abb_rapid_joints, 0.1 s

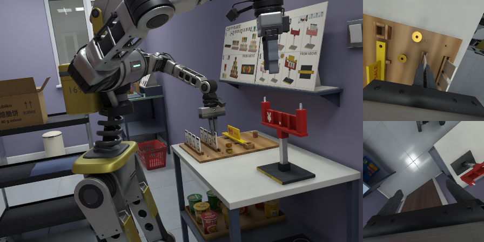R joints 122 34 -110 71 -65 98 -146, 516 -230 407, 0 0 -100, 0 100 0, 110. L joints 75 88 -103 117 79 -62 147, 317 380 95, 4 -8 -100, -90 -44 0, 4. Torso joints 463. Base. Camera 433 -1058 465, -17 96 -20, 98 15 -11
T_ROB_R: MoveAbsJ [122.1,34.3,-109.5,71.3,-65.2,98.0,-145.8], vmax, fine, tool0;
T_ROB_R: g_MoveTo 110.0;
T_ROB_L: MoveAbsJ [75.4,88.0,-103.1,117.1,79.2,-61.5,147.0], vmax, fine, tool0;
T_ROB_L: g_MoveTo 3.8;
Set_torso [463.1];
Set_base [0.0,0.0,0.0];

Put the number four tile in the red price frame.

T_ROB_R: MoveAbsJ [122.1,34.3,-109.5,71.2,-65.2,98.0,-145.9], vmax, fine, tool0;
T_ROB_L: MoveAbsJ [78.8,88.5,-98.6,119.9,82.4,-68.7,148.2], vmax, fine, tool0;
T_ROB_L: g_MoveTo 0.4;
